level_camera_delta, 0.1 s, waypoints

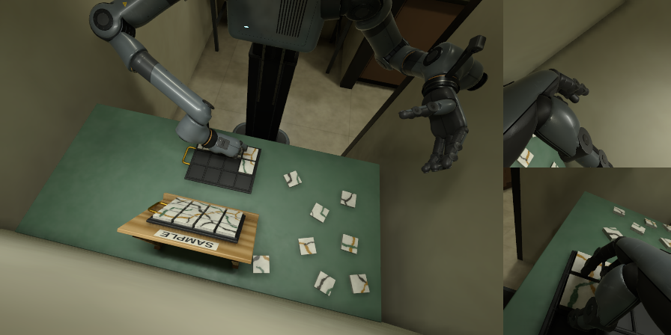R -23 789 444, 16 95 26, 94 -7 -34, 35, tips 17 10 124, 26 79 125, 6 45 63, -14 43 56. L 356 378 246, -83 2 -56, -55 -24 80, 96, tips 17 13 122, 29 -106 123, 6 -107 125, -18 -107 121. Base. Camera 825, 5 91 42, 100 -5 0

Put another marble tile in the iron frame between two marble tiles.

R500500500500500500507t500496500i501508500m500500506r500498506 L500500500 B500500500
